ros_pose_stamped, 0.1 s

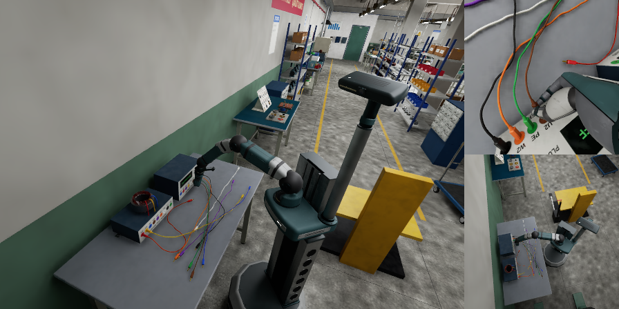R 389 -580 56, -15 -73 -67, 46 55 -70, 0, tips 15 36 124, 16 58 126, 7 45 62. Base. Camera 698 741 1108, -33 -79 -51, -94 34 8
pose: {position: {x: 0.3894, y: -0.5800, z: 0.0556}, orientation: {x: 0.249, y: 0.880, z: -0.404, w: 0.030}}
gripper: {position: 0.0001}
thumb: {thumb_x: 0.0155, thumb_y: 0.0363, thumb_z: 0.1245}
index: {index_x: 0.0158, index_y: 0.0580, index_z: 0.1261}
middle: {middle_x: 0.0066, middle_y: 0.0448, middle_z: 0.0624}
base: {forward: 0.0000, left: 0.0000, turn_left: 0.000}

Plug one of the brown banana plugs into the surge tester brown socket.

pose: {position: {x: 0.3949, y: -0.5848, z: 0.0554}, orientation: {x: 0.250, y: 0.880, z: -0.403, w: 0.031}}
gripper: {position: 0.0000}
thumb: {thumb_x: 0.0165, thumb_y: 0.0447, thumb_z: 0.1216}
index: {index_x: 0.0178, index_y: 0.0484, index_z: 0.1226}
middle: {middle_x: 0.0065, middle_y: 0.0449, middle_z: 0.0624}
base: {forward: 0.0001, left: 0.0000, turn_left: 0.000}
